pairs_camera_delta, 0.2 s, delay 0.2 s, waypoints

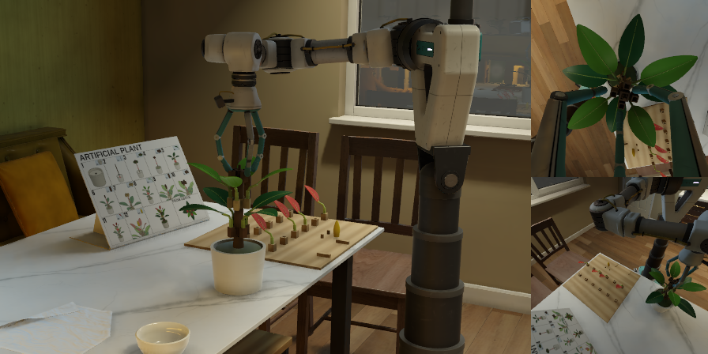R -54 -19 1875, -1 98 19, -29 -18 94, 55, tips 0 -34 200, 30 17 200, -29 18 199. Base. Camera 698, 1 -98 -22

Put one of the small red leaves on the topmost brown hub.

position x=+1 y=-21 z=-4 rotation rx=+0.6 ry=-0.5 rz=+0.3 grip=+1 thumb thumb_x=+0 thumb_y=+0 thumb_z=+0 index index_x=+0 index_y=+0 index_z=+0 middle middle_x=+0 middle_y=+0 middle_z=+0 | base forward=+0 left=+1 turn_left=+0.0
